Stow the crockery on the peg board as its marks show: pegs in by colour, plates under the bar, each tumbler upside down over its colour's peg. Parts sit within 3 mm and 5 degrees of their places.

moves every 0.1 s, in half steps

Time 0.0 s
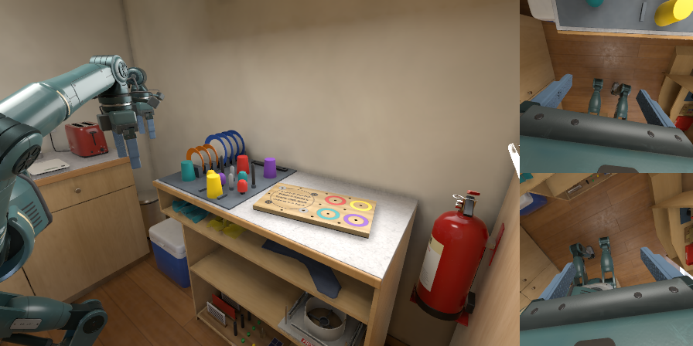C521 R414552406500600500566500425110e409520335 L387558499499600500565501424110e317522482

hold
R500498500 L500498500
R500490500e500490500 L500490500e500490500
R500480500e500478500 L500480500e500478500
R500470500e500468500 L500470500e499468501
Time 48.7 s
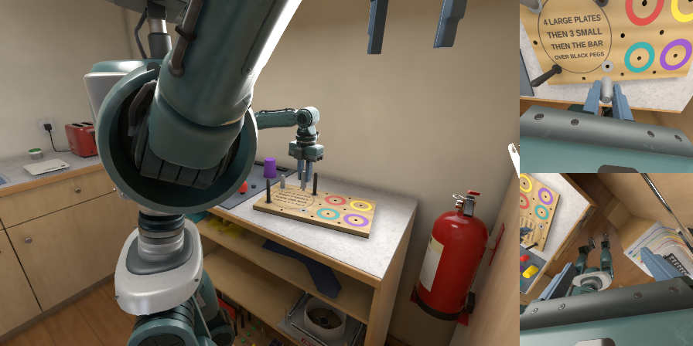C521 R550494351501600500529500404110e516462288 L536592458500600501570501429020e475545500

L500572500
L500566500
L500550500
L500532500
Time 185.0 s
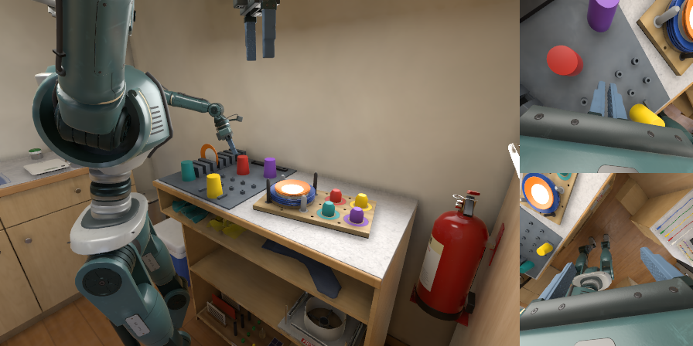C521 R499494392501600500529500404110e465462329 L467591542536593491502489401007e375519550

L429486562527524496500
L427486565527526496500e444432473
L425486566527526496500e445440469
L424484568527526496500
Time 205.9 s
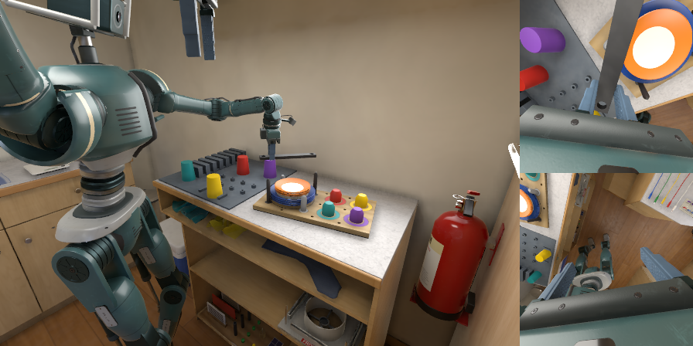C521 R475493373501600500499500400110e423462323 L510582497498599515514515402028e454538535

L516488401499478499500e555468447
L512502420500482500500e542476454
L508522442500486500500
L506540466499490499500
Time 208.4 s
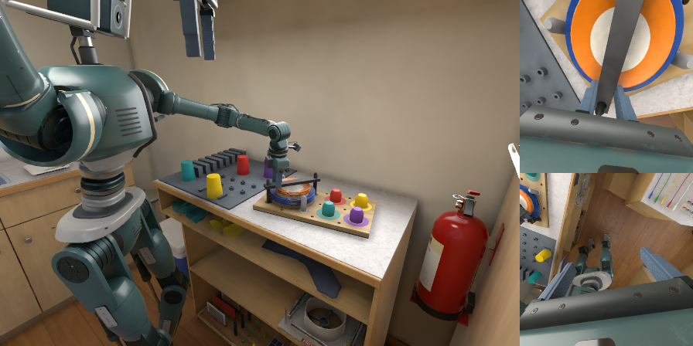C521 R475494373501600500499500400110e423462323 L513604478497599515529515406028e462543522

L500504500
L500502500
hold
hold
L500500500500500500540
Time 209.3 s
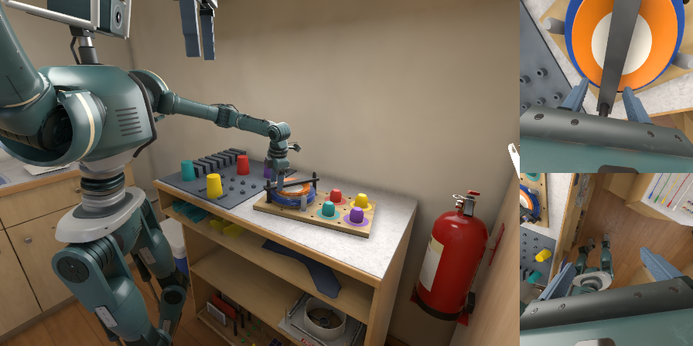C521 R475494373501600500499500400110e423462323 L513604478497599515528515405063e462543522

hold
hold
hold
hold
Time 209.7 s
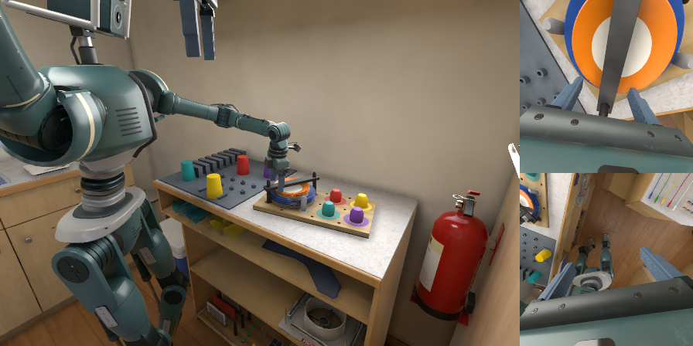C521 R475494373501600500499500400110e423462323 L513604478497599515528515405076e462543522

L499492499
L499482499
L497464500
L494452503500504497500
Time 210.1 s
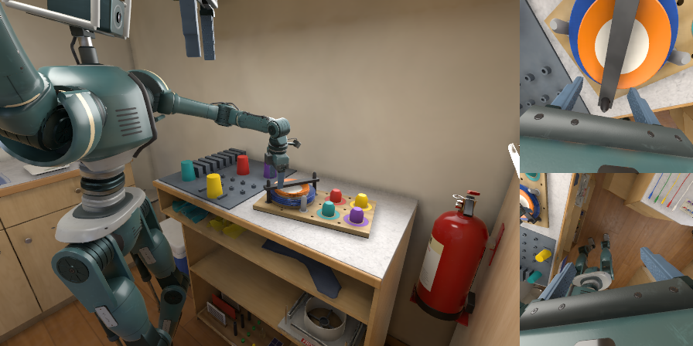C521 R475494372501600500499500400110e423462323 L513599477497599515528515405076e462542523

L487452507497510494500e491476525
L479460509494516494500e482476536
L469474514493524493500
L460490516492530491500
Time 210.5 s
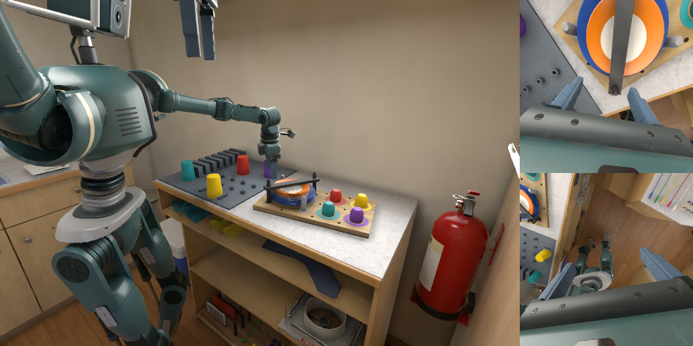C521 R475494372501600500499500400110e423462323 L507592480504599511515510402076e459538530

L457496516490534490500
L456498518490534490500
L456498518490534490500
L454500516490534490500
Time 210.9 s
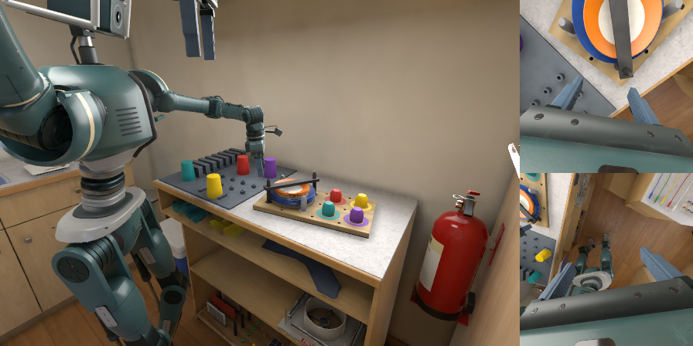C521 R475494373501600500499500400110e423462323 L498591483514599501490502401076e448537541

L454498516490534490500
L454498516490534490500
L454496516489532488500
L453498515489532488500
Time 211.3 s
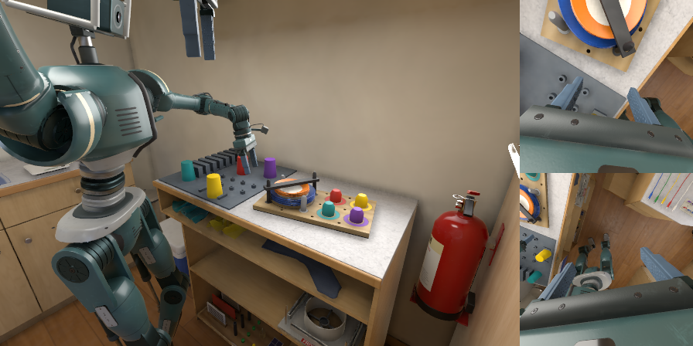C521 R475494373501600500499500400110e423462323 L489591486520598491469498405076e434534551

L453498515490534490500
L453498515490534490500
L453498515490534490500
L452496516490534490500
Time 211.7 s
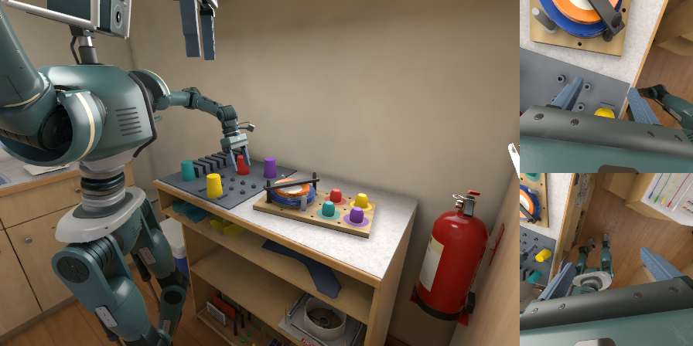C521 R475494373501600500499500400110e423462323 L479590489524595478446494416076e419528558

L450496515490534490500
L450496515490534490500
L450498515490534490500
L450498515489534488500
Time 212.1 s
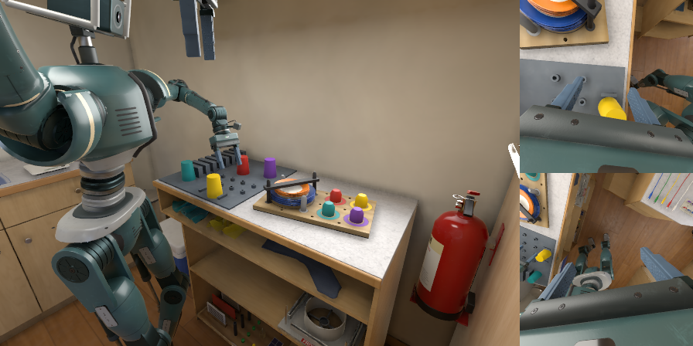C521 R475494373501600500499500400110e423462323 L467589493524590464424494435076e403519561

L450496515490534487500
L449496513492534489500
L447496512490534490500
L447500512490534490500
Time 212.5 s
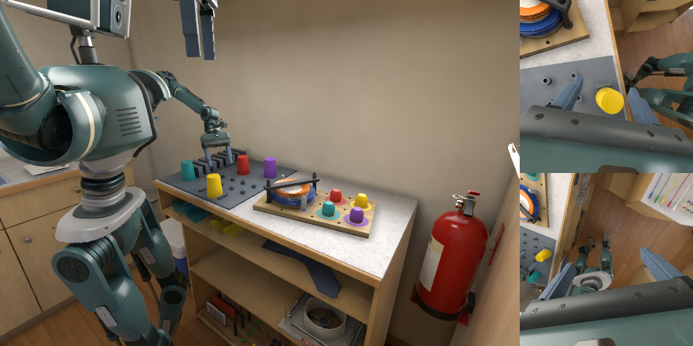C521 R475494373501600500499500400110e423462323 L458588495521586453412496453076e390510560

L455508510492530489500e461482491
L462516506493526490500
L473526504496518496500
L483534502499512499500
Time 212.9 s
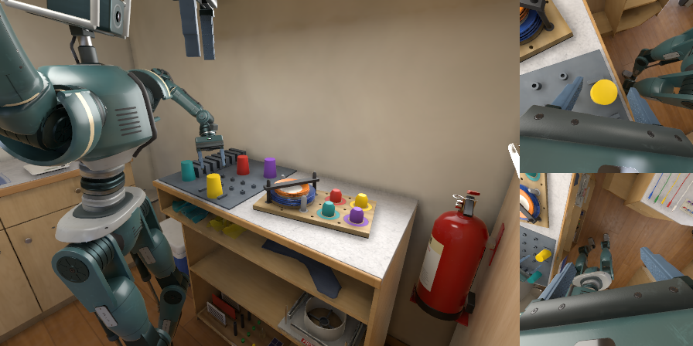C521 R475493373501600500499500400110e423462323 L449592497517582445405500470076e385507559

L493530501
L497522500
L500512500500500500500
hold
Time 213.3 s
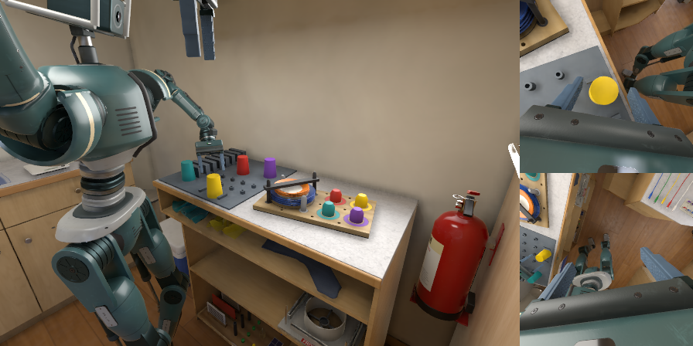C521 R475494373501600500499500400110e423462323 L449596497517582445404500472076e387509559

hold
hold
L500504500
L500512497
L500526497
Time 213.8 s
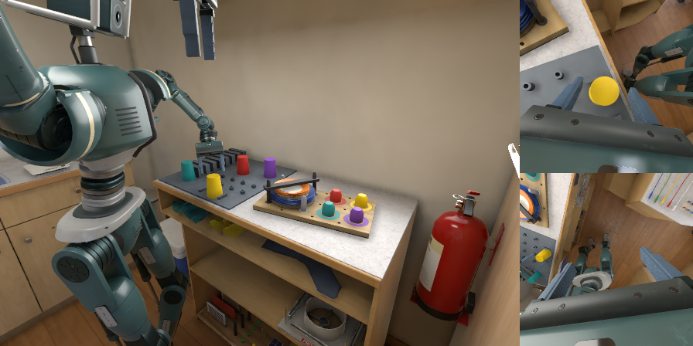C521 R475494372501600500499500400110e423462323 L449597496517582445404500472076e388509559

L500538500
L500544500
L500544500
L500534500
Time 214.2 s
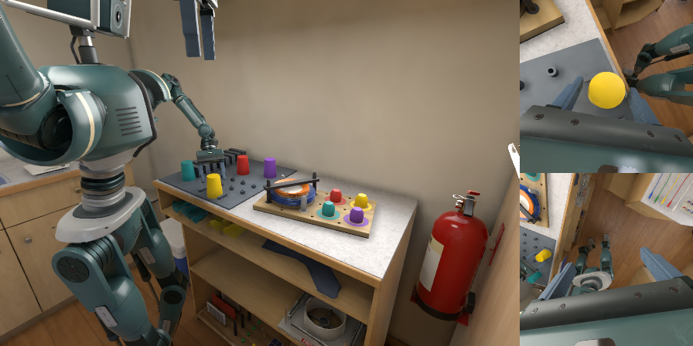C521 R475494373501600500499500400110e423462323 L449607496516582445404500472076e393513560

L500522500
L500512500
hold
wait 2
L500498500500500500496
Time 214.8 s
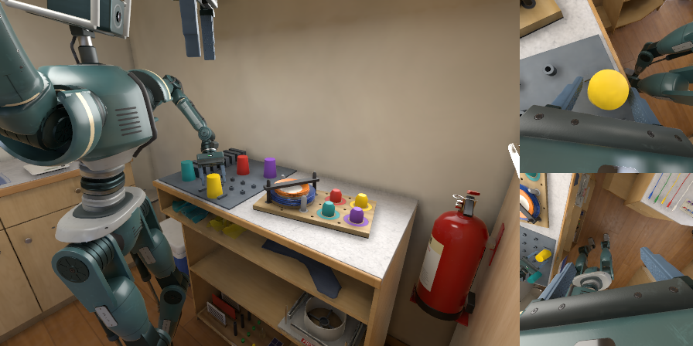C521 R475494373501600500499500400110e423462323 L449609496516582445404500472076e395515561

hold
L500500500500500500496
L500500500500500500496
L500500500500500500496
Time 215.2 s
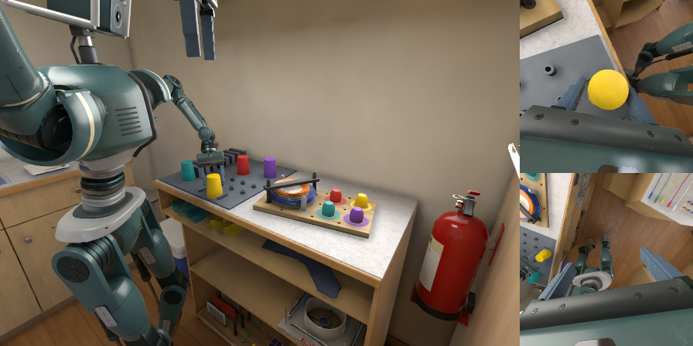C521 R475494373501600500499500400110e423462323 L449609496516582445404500472068e395514561

L500500500500500500496
L500500500500500500496
L500500500500500500496
L500500500500500500496
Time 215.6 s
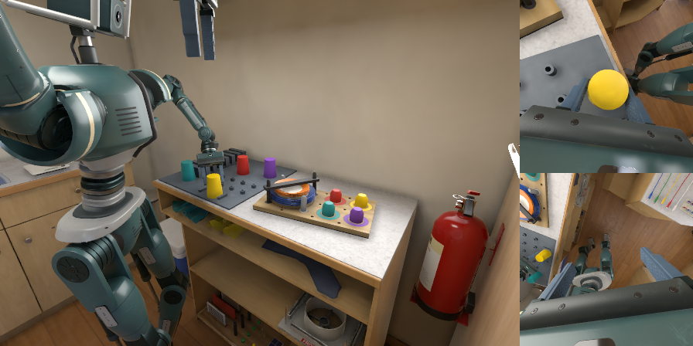C521 R475494373501600500499500400110e423462323 L449609496516582445404500472060e395514561

L500500500500500500496
hold
L500500500500500500496
L500496500
L500486500
L500468500
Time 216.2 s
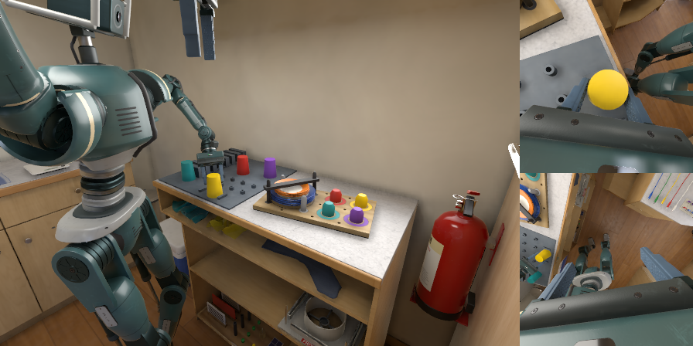C521 R475494373501600500499500400110e423462323 L449608496516582445404500472059e394514561

L500450500
L500434500
L500422500
L509420497500498500500
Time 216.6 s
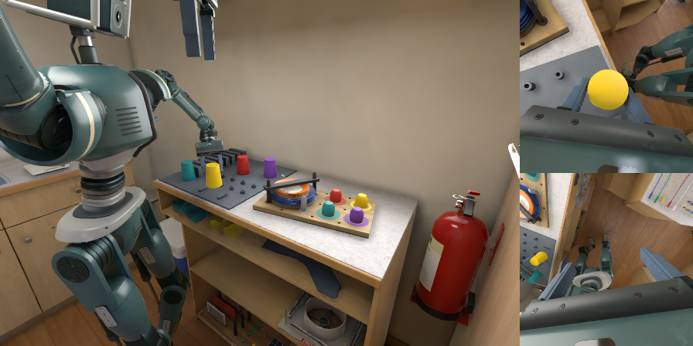C521 R475494373501600500499500400110e423462323 L449595496517582445404500471059e387508559

L523426492499496499500e476496492
L544442485499492499500
L567458480499488501500
L588472473499484501500
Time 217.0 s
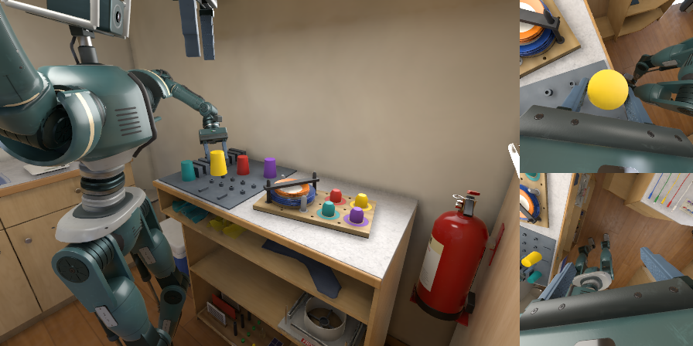C521 R475493372501600500499500400110e423462323 L457582494520582446406500466059e387509559

L601480469500482500500
L605486468500480500500
L607486467499480499500
L605486468499480499500
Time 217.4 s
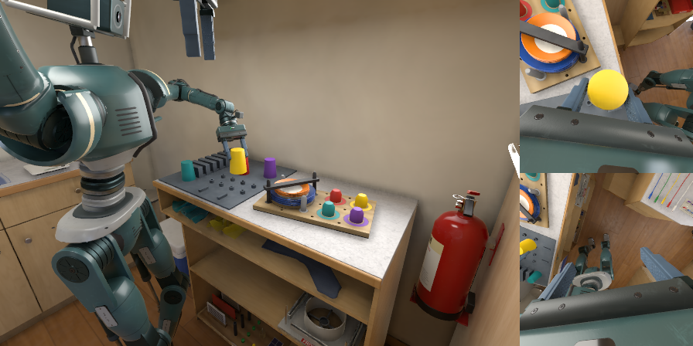C521 R475493373501600500499500400110e423462323 L476579488525582448410499455059e407521561

L605484468501480499500
L605486468501478499500
L605486468500480500500e595528467
L605486471500480500500
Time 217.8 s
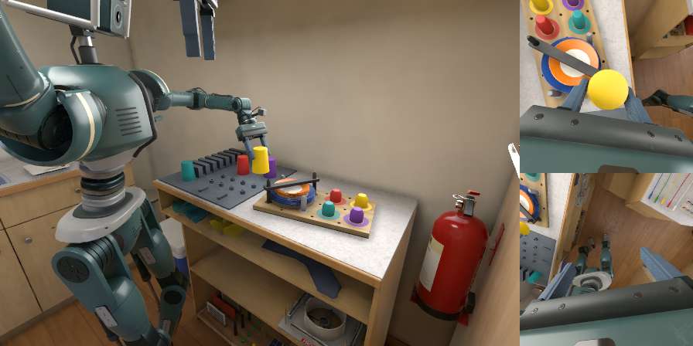C521 R475494373501600500499500400110e423462323 L502576480534582453419500441059e427529555

L605484471500480500500
L604486470500480500500
L604486470500480500500
L604486470501480499500
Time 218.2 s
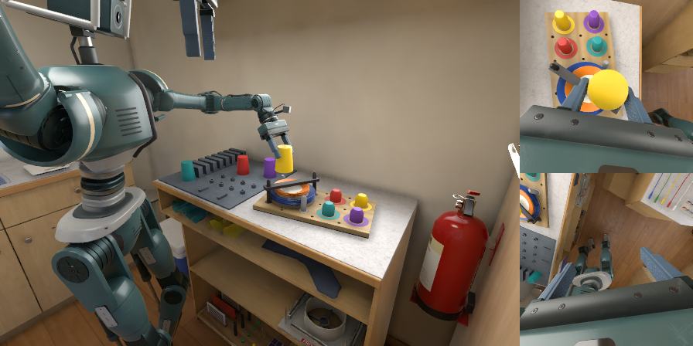C521 R475493373501600500499500400110e423462323 L524573474539582459428499430059e445533544

L604486470500480497500
L598492472499482499500
L584504478500484500500
L564522483501486499500
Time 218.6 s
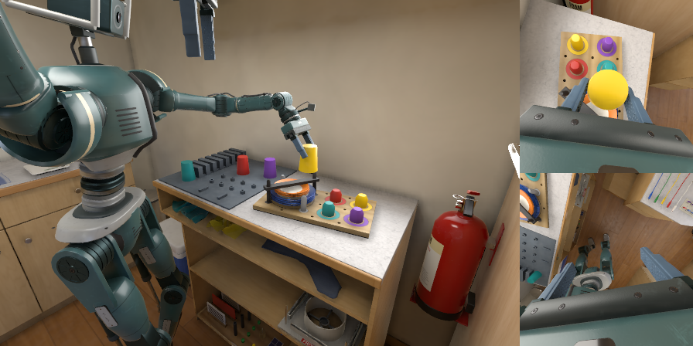C521 R475494373501600500499500400110e423462323 L545571468545582464438499422059e459534530

L540542489e522508468
L521554496500496500500
L508556500
L501550501
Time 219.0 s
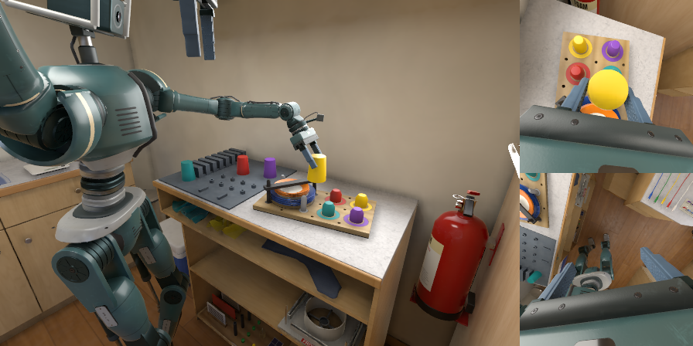C521 R475494373501600500499500400110e423462323 L551581466546582466441500419059e462537525

L500532503
L499518501
hold
hold
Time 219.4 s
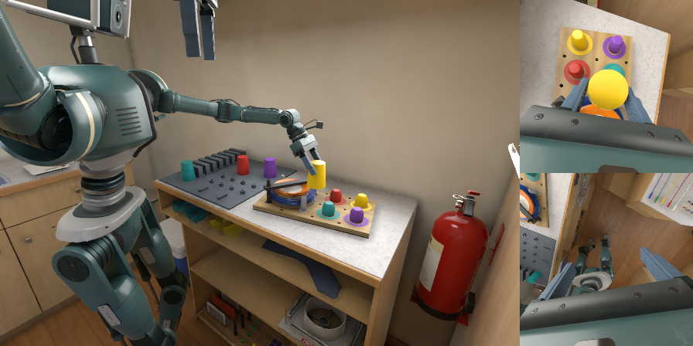C521 R475494373501600500499500400110e423462323 L551586466546582466441500419059e462539525

hold
B501499501
B505495504
B510490507
B515485511
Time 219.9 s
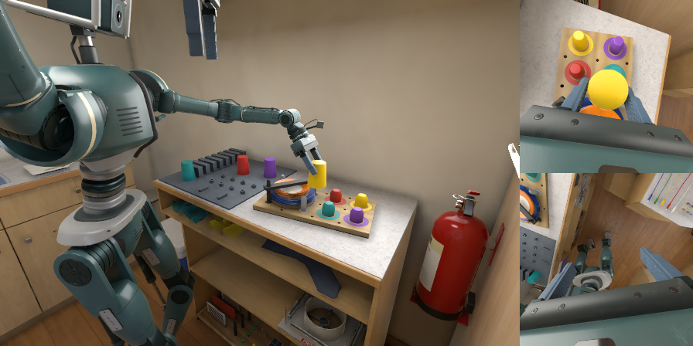C521 R476493372501600500500500400110e426462321 L551586466547582467442500419059e463539524

B520481514
B524476518
B528472521
B532469523
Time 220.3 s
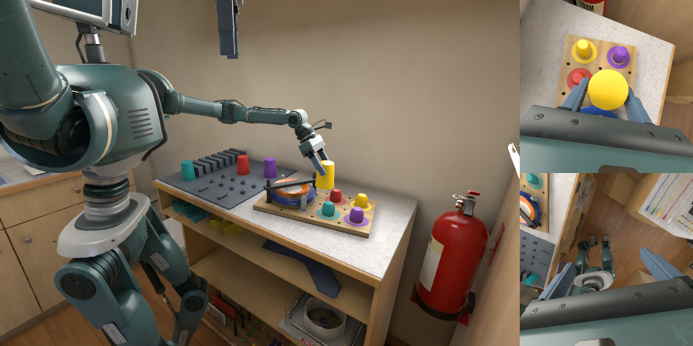C521 R487493367501600500504500400110e441462314 L558586465548582469446500416059e467539518

B535467525
B536465527
B537464528
B538463528
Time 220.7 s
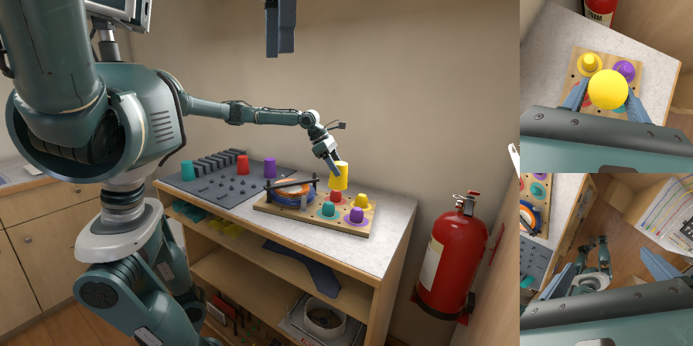C521 R509494360501600500513500401110e465462304 L571586463550582473453500412059e475539509

B539463528
B538464527
B536466526
B533468525
